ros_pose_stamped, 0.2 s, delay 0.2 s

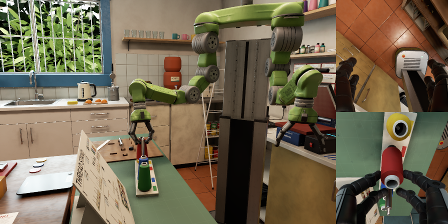R 488 -342 157, 19 21 -96, -74 67 0, 35, tips 18 -25 147, 18 26 147, -18 15 144, -18 -16 144. L 358 287 207, 0 0 -100, 0 -100 0, 126, tips 18 74 147, 18 -74 147, -18 -74 147, -18 74 147. Base. Camera 1312 240 484, -86 -47 -18, -48 88 1
right_pose: {position: {x: 0.4882, y: -0.3422, z: 0.1574}, orientation: {x: -0.403, y: 0.904, z: 0.060, w: 0.129}}
right_gripper: {position: 0.0346}
right_thumb: {thumb_x: 0.0182, thumb_y: -0.0246, thumb_z: 0.1469}
right_index: {index_x: 0.0184, index_y: 0.0260, index_z: 0.1468}
right_middle: {middle_x: -0.0184, middle_y: 0.0154, middle_z: 0.1443}
right_ring: {ring_x: -0.0184, ring_y: -0.0155, ring_z: 0.1439}
left_pose: {position: {x: 0.3578, y: 0.2874, z: 0.2075}, orientation: {x: -1.000, y: 0.000, z: 0.000, w: 0.001}}
left_gripper: {position: 0.1261}
left_thumb: {thumb_x: 0.0184, thumb_y: 0.0740, thumb_z: 0.1466}
left_index: {index_x: 0.0184, index_y: -0.0741, index_z: 0.1465}
left_middle: {middle_x: -0.0184, middle_y: -0.0741, middle_z: 0.1465}
left_ring: {ring_x: -0.0184, ring_y: 0.0741, ring_z: 0.1465}
base: {forward: 0.0000, left: 0.0000, turn_left: 0.000}

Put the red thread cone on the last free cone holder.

right_pose: {position: {x: 0.4876, y: -0.3411, z: 0.1088}, orientation: {x: -0.402, y: 0.904, z: 0.058, w: 0.130}}
right_gripper: {position: 0.0205}
right_thumb: {thumb_x: 0.0182, thumb_y: -0.0207, thumb_z: 0.1460}
right_index: {index_x: 0.0184, index_y: 0.0211, index_z: 0.1458}
right_middle: {middle_x: -0.0184, middle_y: 0.0208, middle_z: 0.1462}
right_ring: {ring_x: -0.0184, ring_y: -0.0207, ring_z: 0.1460}
left_pose: {position: {x: 0.3580, y: 0.2874, z: 0.2073}, orientation: {x: -1.000, y: 0.000, z: 0.001, w: 0.001}}
